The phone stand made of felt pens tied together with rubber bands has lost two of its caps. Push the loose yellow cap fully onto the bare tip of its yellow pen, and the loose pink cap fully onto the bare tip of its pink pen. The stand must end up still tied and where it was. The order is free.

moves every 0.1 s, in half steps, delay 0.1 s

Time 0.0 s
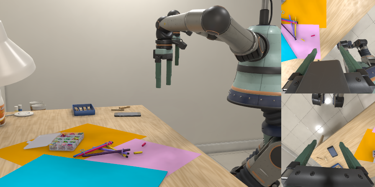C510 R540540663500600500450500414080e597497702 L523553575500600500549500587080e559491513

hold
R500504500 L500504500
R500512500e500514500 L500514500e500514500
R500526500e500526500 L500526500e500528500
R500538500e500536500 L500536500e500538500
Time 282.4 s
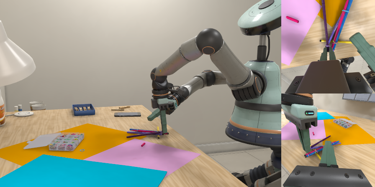C510 R509592594434536435430500571000e591559690 L525602579511599501487500599007e558507530

hold
hold
hold
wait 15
R512492518 L504500500500496500500
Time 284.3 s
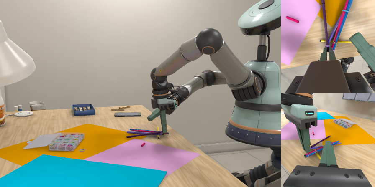C510 R509592594434536435430500571000e591559690 L525602579511599501487500599007e558507530

R526488535 L507500499500494500500
R532486542 L509500500500494500500
R529488539 L507500499500494500500
R517492525 L504500500
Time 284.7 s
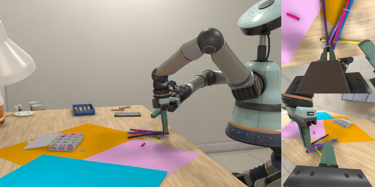C510 R514590600434536435430500571000e593559697 L526602579511599502483500599007e559507530

L502500501500498500500
R501500498
hold
hold
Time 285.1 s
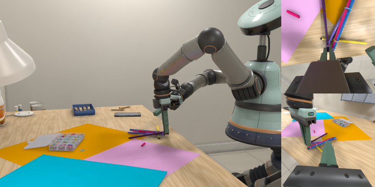C510 R516589603434536435430500571000e595559701 L527602579511599502481500598007e559507530

hold
hold
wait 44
R500502500500498500522
R503506503502490501500
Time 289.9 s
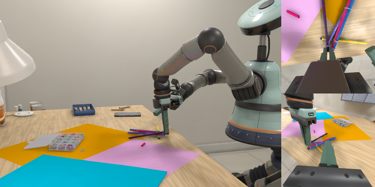C510 R516589603434536434430501571000e595558701 L527602579511599502481500598006e559507530

R508510508502482501500
R510516513501474498500
R508520517501470498500e494376458
R504518521503468499500e494400440
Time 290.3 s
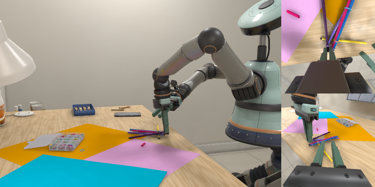C510 R517591604443537427421500562022e595547700 L527602579511599502481500598006e559507530

R507518518503466499500e492444444
R509518515501466498500e488486458
R506520511501466498500e485518469
R505522509503464499500e485538474
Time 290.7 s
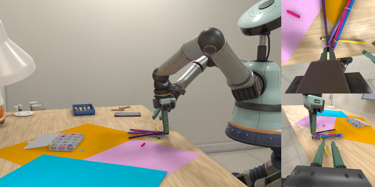C510 R518594609462538416409499541022e593533690 L527602579511599502481500598006e559507530

R506522507503464499500e483552473
R504522506503466499500e481564468
R500522504500468500500e486574457
R498520504500474500500e489574451
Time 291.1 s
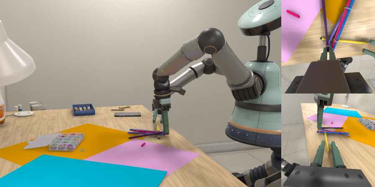C510 R519599610486540410401500515022e589544683 L527602579511599502481500598006e560507530

R500514500500482500500 Le499494506
R502504501500490500500
hold
hold
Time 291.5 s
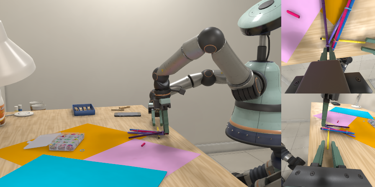C510 R520601611500540409400500500022e587557674 L527602579511599502481500598006e560506530

hold
hold
hold
hold
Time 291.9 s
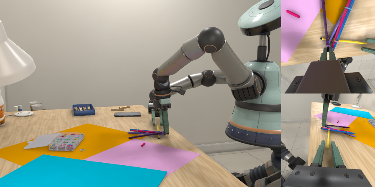C510 R520602611500540409400500500022e587557674 L527602579511599502481500598006e560506530

hold
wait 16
R499506493500502500494
R497514488
R498516486e504520491
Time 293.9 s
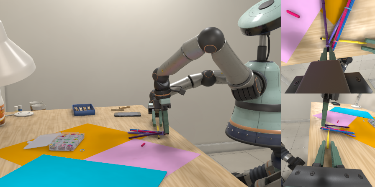C510 R519602610499540409400500501016e587557674 L527602579511599502481500598006e560506530

R500514491e503520497
R499508497e503512499
R498506499e503508499
Re501506498
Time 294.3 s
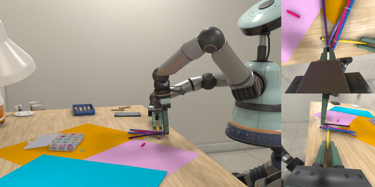C510 R519605608499540408400500501016e588561673 L527602579511599502481500598006e560506530

hold
hold
R500504500502500501485
hold
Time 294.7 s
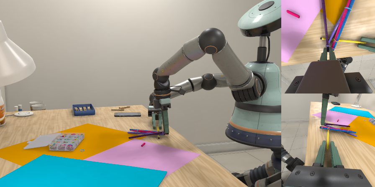C510 R519605608499540408400500501014e588561673 L527602579511599502481500598006e560507530

R503504499
R503504499501500498500
hold
R505504502
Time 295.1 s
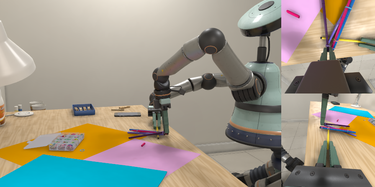C510 R519605609498540409400500502007e588561673 L527602579511599502481500598006e560507530

R510502507
R512502512
R512502516
R513502521
